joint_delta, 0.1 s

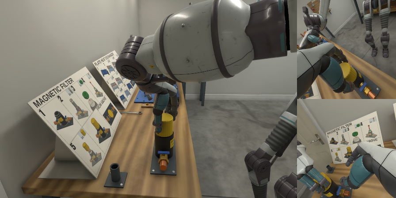R joints 47 51 -36 128 25 -50 103, 678 -108 175, 31 76 -57, 93 -37 0, 24, tips 21 27 153, 22 89 155, 9 54 92. L joints 117 28 -106 80 132 -77 -95, 703 40 146, 0 2 -100, 73 69 2, 69, tips 21 -13 153, 30 -102 155, 5 -102 154. Torso joints 466. Base. Camera 900 554 457, -25 -89 -39, -96 28 -3

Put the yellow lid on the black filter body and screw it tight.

R499499499499499500500500t500500500i500500500m499500500 L516567479589484690728501t500501500i500500500m500499500 B500500500
